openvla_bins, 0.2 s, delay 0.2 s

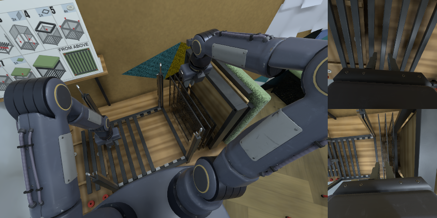R 109 -111 647, -8 36 93, 93 -32 21, 16. L -272 190 812, 0 57 82, 92 -31 22, 30. Base. Camera 881, 0 -58 -82

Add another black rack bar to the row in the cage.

128 128 128 128 128 128 36 94 137 122 128 128 128 70 128 128 128
